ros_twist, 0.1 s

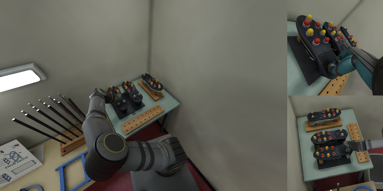R 463 173 937, 0 1 -100, 58 -82 -1, 5, tips 11 26 104, 13 51 106, 5 38 53. Base. Camera 13 135 1490, 63 -21 -75, -32 -95 0

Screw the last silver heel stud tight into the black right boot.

twist: {linear: {x: 0.001, y: 0.000, z: -0.009}, angular: {x: -0.01, y: -0.06, z: -2.05}}
gripper: {position: 0.000}
thumb: {thumb_x: 0.000, thumb_y: 0.000, thumb_z: 0.000}
index: {index_x: 0.000, index_y: 0.000, index_z: 0.000}
middle: {middle_x: 0.000, middle_y: 0.000, middle_z: 0.000}
cmd_vel: {linear: {x: 0.000, y: 0.000}, angular: {z: 0.00}}
